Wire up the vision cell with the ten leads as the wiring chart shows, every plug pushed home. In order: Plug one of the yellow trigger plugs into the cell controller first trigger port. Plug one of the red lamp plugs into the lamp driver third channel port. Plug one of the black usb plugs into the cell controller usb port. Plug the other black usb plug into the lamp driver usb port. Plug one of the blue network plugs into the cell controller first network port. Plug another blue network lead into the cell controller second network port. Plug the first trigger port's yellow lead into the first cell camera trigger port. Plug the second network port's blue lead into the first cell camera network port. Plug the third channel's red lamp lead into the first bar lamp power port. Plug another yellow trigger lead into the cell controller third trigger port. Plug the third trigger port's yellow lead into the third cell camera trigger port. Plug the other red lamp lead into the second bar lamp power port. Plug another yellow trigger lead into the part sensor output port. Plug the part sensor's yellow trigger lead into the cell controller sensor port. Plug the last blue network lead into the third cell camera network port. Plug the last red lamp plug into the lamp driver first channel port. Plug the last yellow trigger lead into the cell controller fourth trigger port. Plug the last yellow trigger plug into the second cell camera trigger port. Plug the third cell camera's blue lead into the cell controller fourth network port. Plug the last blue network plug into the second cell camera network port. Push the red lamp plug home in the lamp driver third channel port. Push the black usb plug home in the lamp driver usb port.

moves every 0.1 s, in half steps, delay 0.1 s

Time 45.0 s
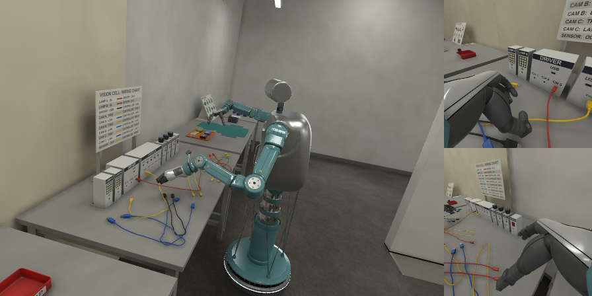C518 R506612751509574434401500487096t515488623i521606624m504606625e591586760 L450649549453575547570500571023t516482607i517431608m506456574e557624516

L537510473502536499500t500499500i500502500e529422438
L536514474502536499500t500501500e520412444
L535520477502536499500t501497500e506408455
L532522484502534499500t500500499i500501500e490406466
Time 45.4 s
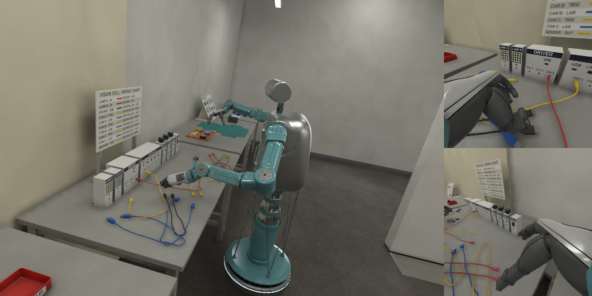C518 R506612751509574434401500487096t515488623i521606624m504606625e591586760 L458651544467575558587500550017t517477607i517433608m506456574e564608504

L524526489500528500500t500497499i500504499m500500499
L513526494500522500500t500500499i500501500m500500501
L504526502t500496500i500503499m500500499e488500503
L499524510501506502500t501498501i500498501m500500501e493518507
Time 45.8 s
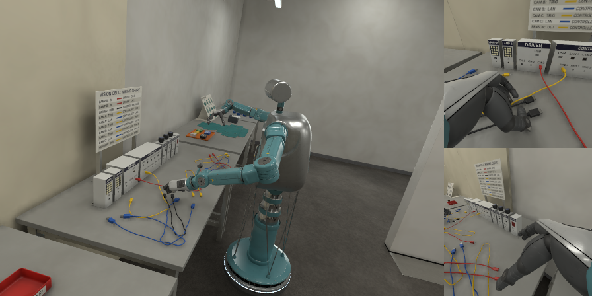C518 R506612751509574434401500487096t515488623i521606624m504606625e591586760 L464656542480575563595500530014t517475606i518435607m506457573e561594499

L499516510500502500500e499518506
L499506503
Li500499500
hold
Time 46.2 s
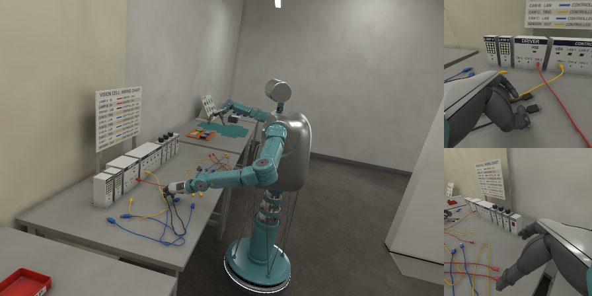C518 R506612751509574434401500487096t515488623i521606624m504606625e591586760 L464660543481575564596500528013t518472607i518434608m506457574e560597500

hold
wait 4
L497502509500502500500
L494506520500504500500
L491510530500506500500
